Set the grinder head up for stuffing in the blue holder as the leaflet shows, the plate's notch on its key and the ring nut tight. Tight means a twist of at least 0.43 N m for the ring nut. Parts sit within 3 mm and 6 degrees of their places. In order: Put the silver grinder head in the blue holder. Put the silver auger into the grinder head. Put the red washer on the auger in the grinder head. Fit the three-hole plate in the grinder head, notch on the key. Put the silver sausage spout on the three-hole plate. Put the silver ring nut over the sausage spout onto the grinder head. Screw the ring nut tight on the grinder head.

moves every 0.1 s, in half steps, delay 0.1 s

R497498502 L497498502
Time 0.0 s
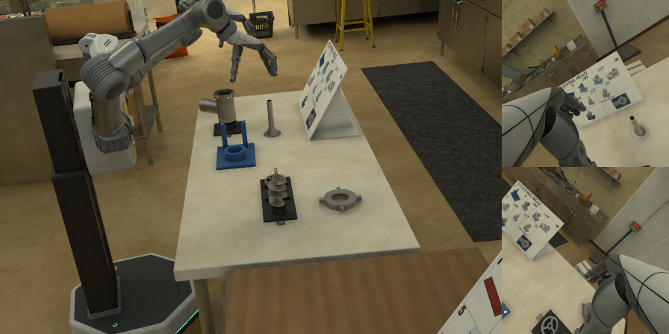C527 R489634672500600500597500524104t509490633i525612635m507613635r489613631e390612627 L474639791500600500403500476104t509510633i525388635m507387635r489387631e419638853

R497494502 L497494502
R497482502e502484503 L497484502e502488499
R496468501e504468502 L496470501e502472499
R496456501e502456503 L496458501e502460499
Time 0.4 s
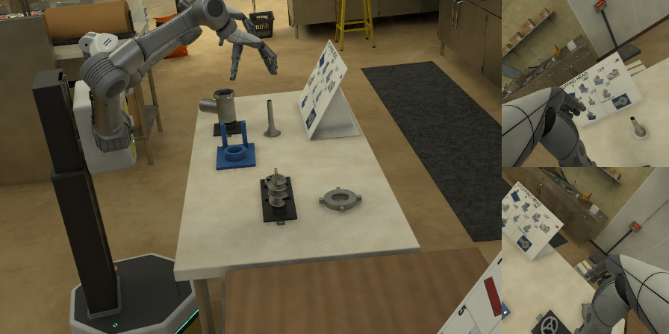C527 R489631672500600500597500524104t509490633i525612635m507613635r489613631e390611627 L474637791500600500403500476104t509510633i525388635m507387635r489387631e419637853

R496448501e503452508 L496448501e500454497
R497446502e503452508 L497448502e502456496
R497450502e505454506 L497450502e502458496
R497456502e504456505 L498456501e502460499
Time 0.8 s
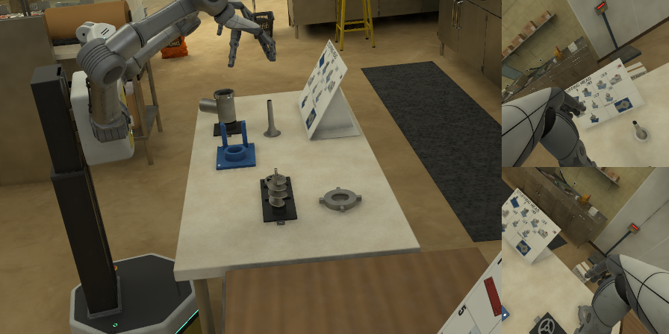C527 R488621672500600500597500524104t509490633i525612635m507613635r489613631e390602628 L474627791500600500403500476104t509510633i525388635m507387635r489387631e419627852

R497458502e502456503 L498458501e502460499
R497458502e504456502 L497458502e501460502
R497456502e504456502 L497456502e501460502
R496456501e502456503 L497456502e502460499
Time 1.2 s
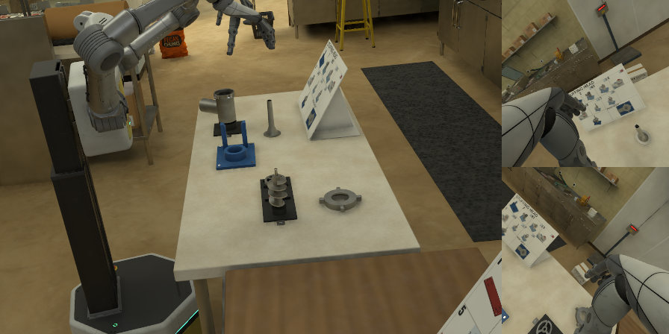C527 R489612672500600500597500524104t509490633i525612635m507613635r489613631e390592628 L474617791500600500403500476104t509510633i525388635m507387635r489387631e419618852

R496456501e502456503 L497456502e502460499
R497456502e502456503 L496458501e503462500
R497462502e503458500 L496462501e501464502
R497472502e503464498 L497474502e502472503
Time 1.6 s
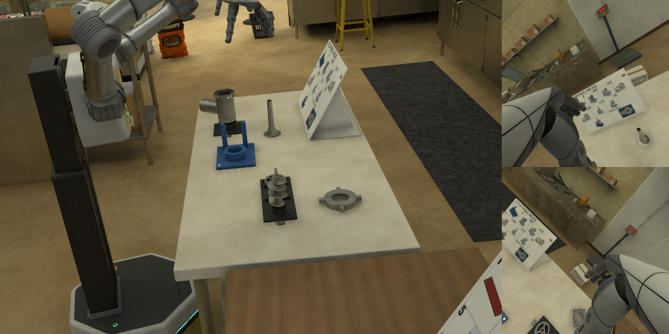C527 R489603672500600500597500524104t509490633i525612635m507613635r489613631e390583628 L474609791500600500403500476104t509510633i525388635m507387635r489387631e419609852

L497488502
R497494502 L497496502
hold
hold
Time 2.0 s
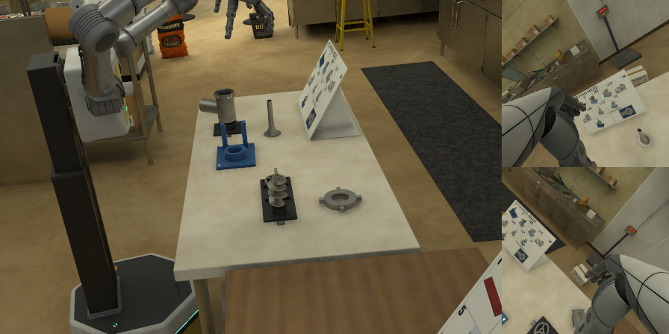C527 R489601672500600500597500524104t509490633i525612635m507613635r489613631e390579627 L474607791500600500403500476104t509510633i525388635m507387635r489387631e419605853

hold
hold
B499497499
B498491498
B496484496
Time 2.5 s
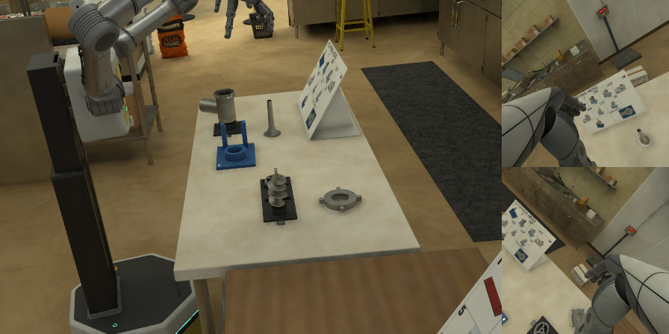C527 R488600672500600500597500524104t509490633i525612635m507613635r489613631e390579626 L474606791500600500403500476104t509510633i525388635m507387635r489387631e419605852

B495477494
B493470492
B492463491
B490458490
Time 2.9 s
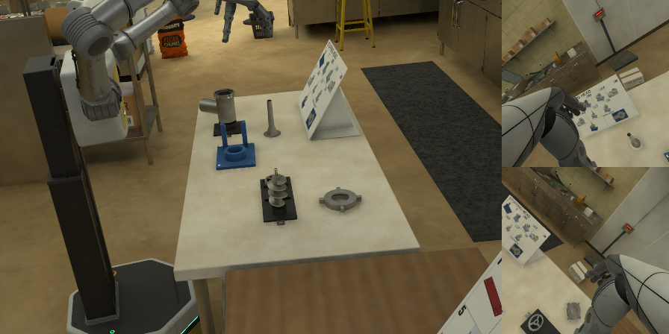C527 R487600658500600500597500522104t509490633i525612635m507613635r489613631e388579616 L475606777500600500403500478104t509510633i525388635m507387635r489387631e421605841

B489452488
B488448487
B486443486
B485440485
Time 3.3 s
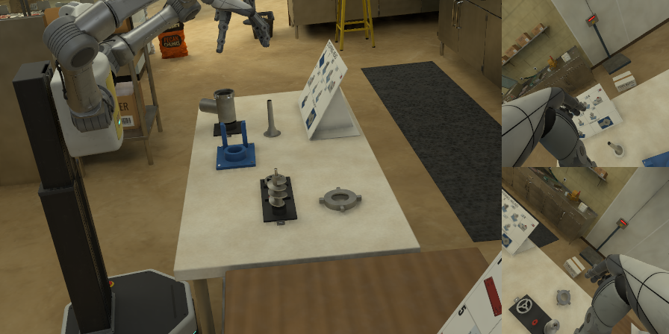C527 R484600631500600500598500519104t509490633i525612635m507613635r489613631e384579594 L476606750500600500402500481104t509510633i525388635m507387635r489387631e425605818

B485437484
B485434483
B484433483
B484433483
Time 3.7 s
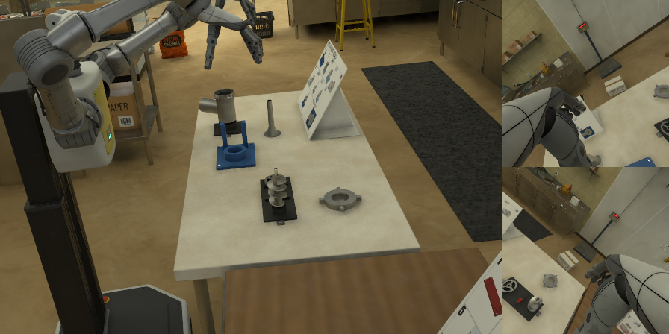C527 R479601595500600500599500514104t509490633i525612635m507613635r489613631e377579564 L476606715500600500401500486104t509510633i525388635m507387635r489387631e428605787

B484434483
B484434483
B484435484
B485438485
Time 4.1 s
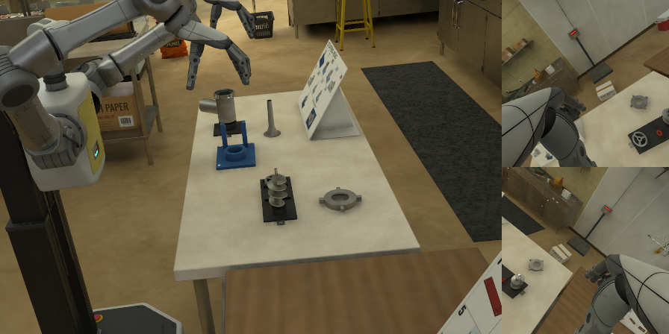C527 R471601559500600500600500509104t509490633i525612635m507613635r489613631e367579533 L475606679500600500400500491104t509510633i525388635m507387635r489387631e430605753

B486441485
B487446486
B488451487
B490455489
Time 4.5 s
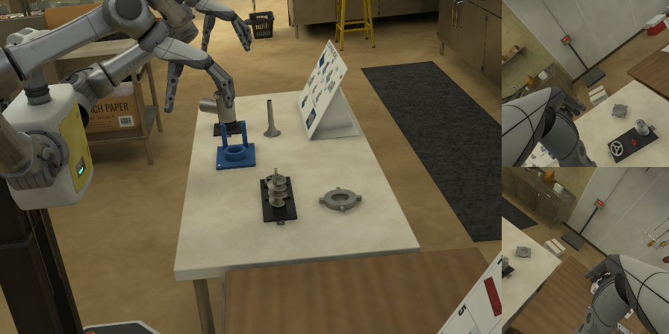C527 R463601528500600500600500505104t509490633i525612635m507613635r489613631e358579506 L472606647500600500400500495104t509510633i525388635m507387635r489387631e430605723

B491461490
B492467492
B494473493
B496480495
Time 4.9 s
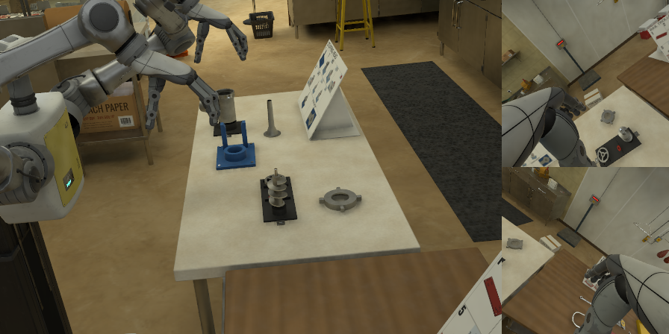C527 R457601508500600500600500502104t509490633i525612635m507613635r489613631e351579488 L469606627500600500400500498104t509510633i525388635m507387635r489387631e430605702

B497488497
B499495499
hold
hold
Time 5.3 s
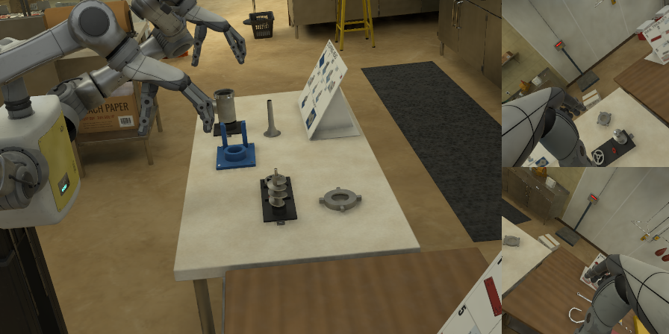C527 R455601503500600500600500501104t509490633i525612635m507613635r489613631e349579482 L469606622500600500400500499104t509510633i525388635m507387635r489387631e429605695

hold
hold
hold
hold
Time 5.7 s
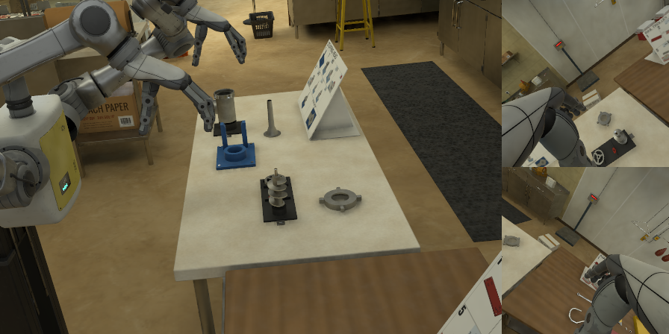C527 R456601503500600500600500501104t509490633i525612635m507613635r489613631e349579482 L469606622500600500400500499104t509510633i525388635m507387635r489387631e430605695

hold
hold
hold
hold
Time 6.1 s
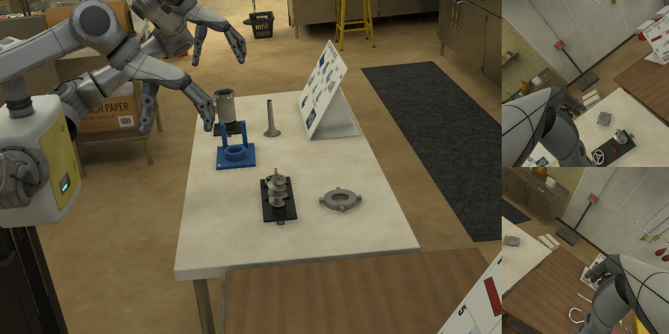C527 R456600503500600500600500501104t509490633i525612635m507613635r489613631e349579482 L469606622500600500400500499104t509510633i525388635m507387635r489387631e430605695

hold
Lr500507501
Lr499535497
Li501500500r500565471
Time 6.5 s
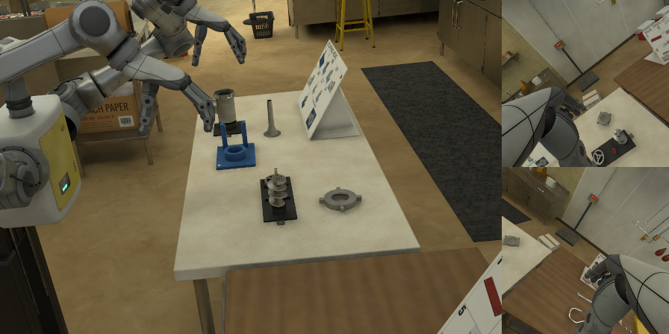C527 R456601503500600500600500501104t509490633i525612635m507613635r489613631e349579482 L469606622500600500400500499104t509510633i525388635m507387635r489391632e430605695

Lr500558448
Lr503532446
Lr501507467
hold
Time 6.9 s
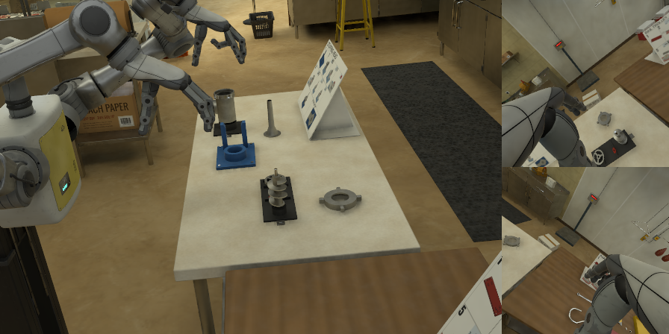C527 R456601503500600500600500501104t509490633i525612635m507613635r489613631e349579482 L469606622500600500400500499104t509510633i526388635m507387635r489456578e430605695

hold
L496508528500502500500e484496536
L493518559500506500500e464486576
L490526589500508500500e448490605
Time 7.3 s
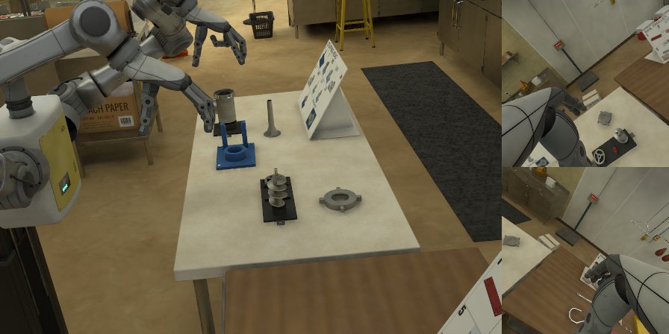C527 R456601502500600500600500501104t509490633i525612635m507613635r489613631e349579482 L469608625500600501400500500104t509510633i526388635m507387635r489457572e428605698

L488532603497510500500e447512608
L490536609498510501500e451534602
L493538606500510500500e451542592
L494538604500510500500
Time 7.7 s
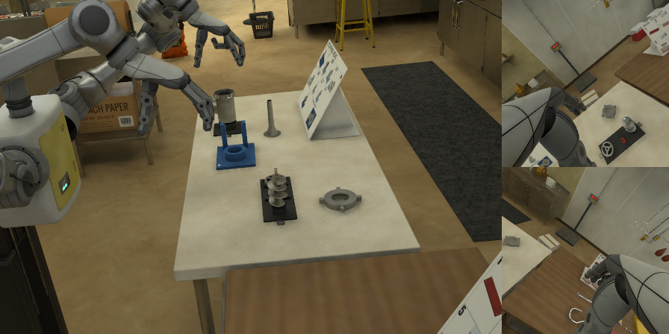C527 R455600503500600500600500501104t509490633i525612635m507613635r489613631e349579482 L467615647500600500400500507104t509510633i526388635m507387635r489457572e417607720

L491536603500510500500
L489536607501510502500
L489536607501508502500
L490536606498508501500
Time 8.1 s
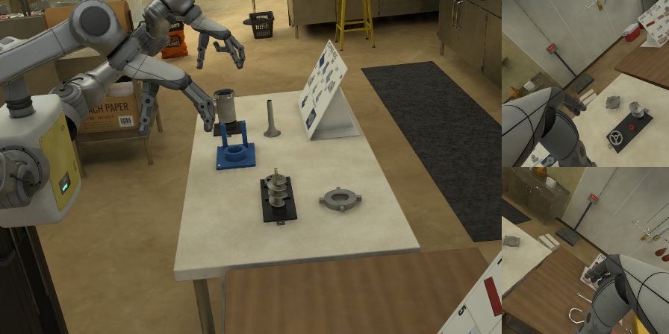C527 R456601503500600500600500501104t509490633i525612635m507613635r489613631e349579482 L465623669500600500401500515104t509510633i526388635m507387635r489457572e403615739

L492536605498510501500
L492536605500510500500
L492536605500510500500
L491536603500510500500
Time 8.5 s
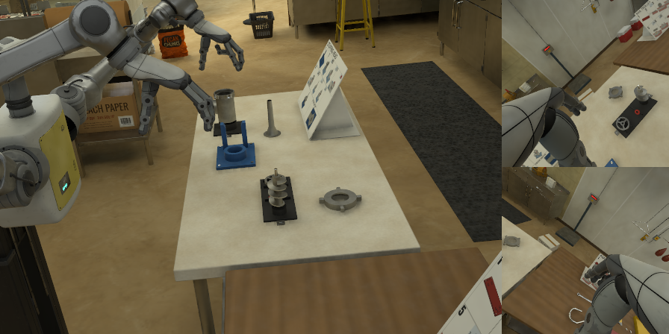C527 R456600503500600500600500501104t509490633i525612635m507613635r489613631e349579482 L464631691500600500402500522104t509510633i526388635m506387635r489457572e384621752

L489538604500510500500
L491536603500508500500
L491536603502508499500
L491536603502510499500
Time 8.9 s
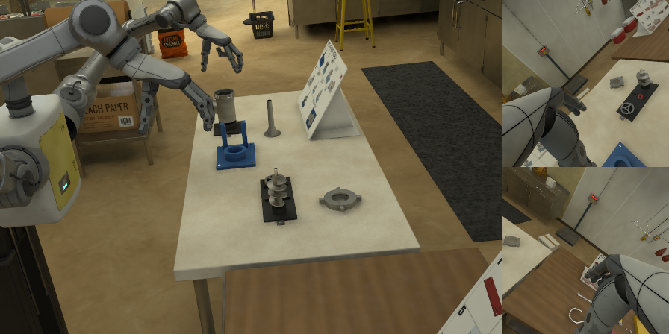C527 R456600503500600500600500501104t509490633i525612635m507613635r489613631e349579482 L462640713500600499404500529104t509510633i526388635m506387635r489457572e365620758

L491536603500510500500
L491536603501510502500
L491536603503510500500
L491536603502508499500
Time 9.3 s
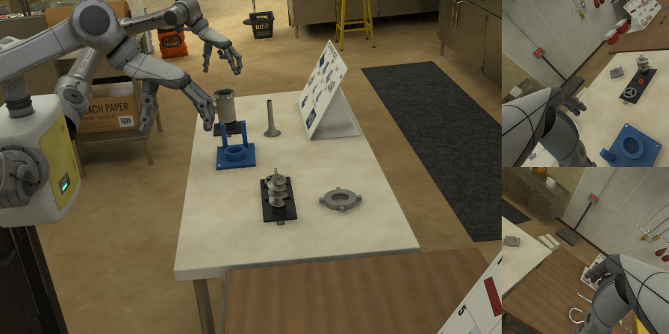C527 R456600503500600500600500501104t509490633i525612635m507613635r489613631e349579482 L460648735500600500407500537104t509510633i526388635m506387635r489457572e353617759

L491536603500508500500
L491536603500510500500
L491538603503510500500
L490538601503510500500
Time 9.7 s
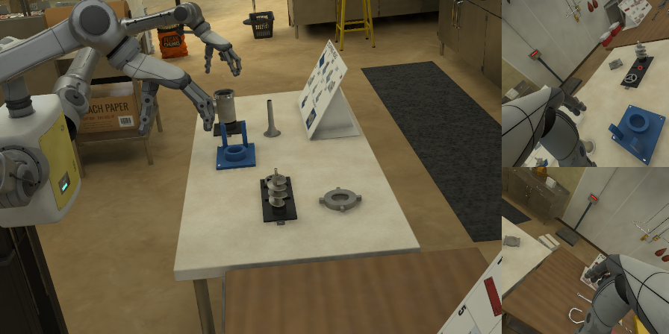C527 R456600503500600500600500501104t509490633i525612635m507613635r489613631e349579482 L458656758500600499410501543104t509510633i526388635m506387635r489457572e351617759

L490536601501510502500e532526504
L491536603501510502500e541530502
L493536599502510499500
L493548586503510500500
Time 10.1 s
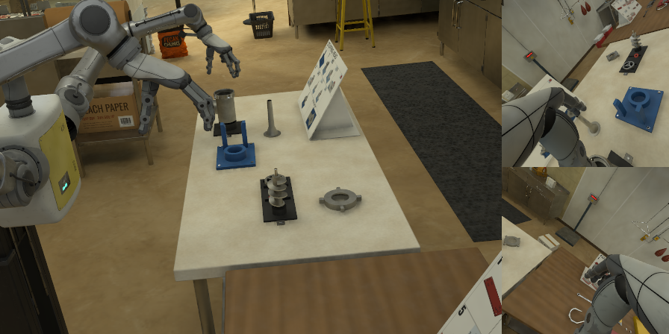C527 R456600504500600500600500501104t509490633i525612635m507613635r489613631e349579482 L457664780500600499413501550104t509510633i526388635m506387635r489457572e357621760

L494558566503508500500
L495554538503506500500
L497540512503506500500
L497520500
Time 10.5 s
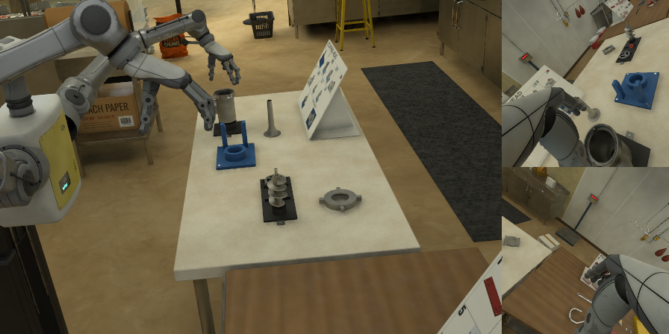C527 R456600504500600500600500501104t509490633i525612635m507613635r489613631e349579482 L456676793500600499416501555104t509510633i526388635m506387635r489457572e365630760

hold
hold
hold
hold
hold
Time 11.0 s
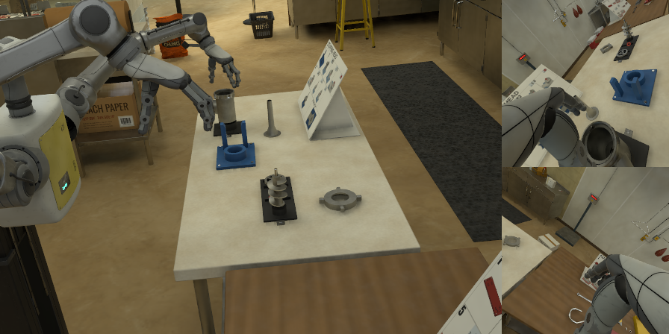C527 R456600504500600500600500501104t509490633i525612635m507613635r489613631e349579482 L456678793500600500417500556104t509510633i526388635m506387635r489457572e366631760

L496496495
hold
L495494496
hold
